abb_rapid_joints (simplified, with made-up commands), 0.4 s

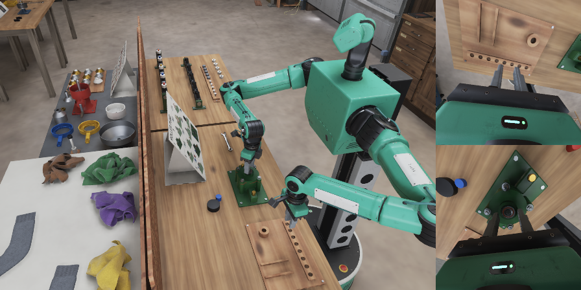R joints 71 17 -83 112 73 -98 134, 449 18 122, 1 -1 -100, -66 -75 0, 42. L joints 112 78 -122 132 -94 79 -123, 402 358 157, -1 0 -100, 5 -100 0, 24. Torso joints 692. Base. Camera 818 1016 1083, -17 -76 -62, -98 22 1
T_ROB_R: MoveAbsJ [71.5,17.1,-83.4,111.5,73.1,-97.9,133.7], v10, fine, tool0;
T_ROB_R: g_MoveTo 41.8;
T_ROB_L: MoveAbsJ [111.6,77.6,-122.0,132.2,-93.8,79.0,-123.3], v10, fine, tool0;
T_ROB_L: g_MoveTo 24.0;
Set_torso [691.8];
Set_base [0.0,0.0,0.0];

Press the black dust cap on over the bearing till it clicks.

T_ROB_R: MoveAbsJ [74.1,14.4,-82.4,100.3,74.6,-96.7,125.5], v200, fine, tool0;
T_ROB_R: g_MoveTo 67.8;
T_ROB_L: MoveAbsJ [111.5,77.6,-122.0,132.2,-93.8,78.9,-123.3], v10, fine, tool0;
